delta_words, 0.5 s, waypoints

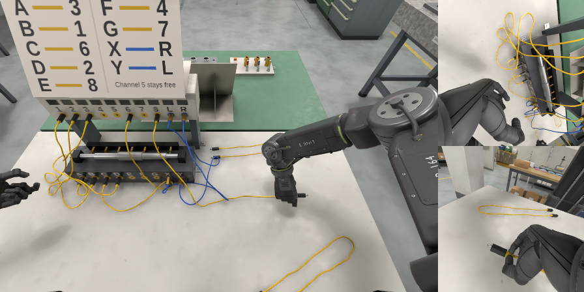R 247 638 275, 41 90 11, -5 14 -99, 0, tips 14 30 90, 16 44 91, 6 38 53, -8 34 48, -18 34 43. L -438 439 232, 92 16 36, 17 -99 0, 23, tips 14 -15 91, 14 -64 92, 6 -37 62, -8 -34 55, -18 -33 50. Base. Head 0 53. Camera 676, 0 80 60, 100 0 0

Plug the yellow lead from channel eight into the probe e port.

R left 29 up 119 away 8 tipaway 7 ccw 15 tipleft 3t502511494i502490494m500500500r499502498l500500500 L right 0 tipaway 0 open 1t500501501i500500500m500500500r500500499l500500500 B500500500
